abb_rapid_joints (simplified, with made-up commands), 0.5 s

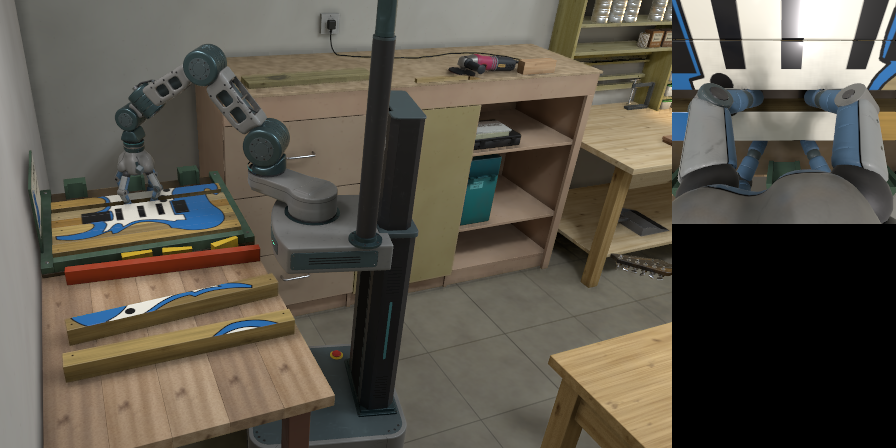R joints 43 -24 33 101 0 46 13, 563 -243 869, 0 0 -100, 85 -52 0, 78, tips 0 -49 157, 49 0 157, 0 48 157, -49 0 157. Torso joints 590. Base. Camera 285 1530 1770, -17 -86 -49, -99 16 6
MoveAbsJ [42.8,-23.8,32.5,101.4,-0.4,46.0,12.6], v10, fine, tool0;
g_MoveTo 78.1;
Set_thumb [0.0,-48.7,156.8];
Set_index [48.6,0.0,157.0];
Set_middle [0.0,48.4,157.1];
Set_ring [-48.7,0.0,156.9];
Set_torso [590.2];
Set_base [0.0,0.0,0.0];

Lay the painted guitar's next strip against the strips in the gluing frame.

MoveAbsJ [43.5,-18.3,36.3,94.0,-11.8,54.5,16.1], v60, fine, tool0;
g_MoveTo 80.4;
Set_thumb [0.0,-50.3,156.8];
Set_index [49.7,0.0,156.7];
Set_middle [0.0,49.5,157.1];
Set_ring [-49.9,0.0,156.8];
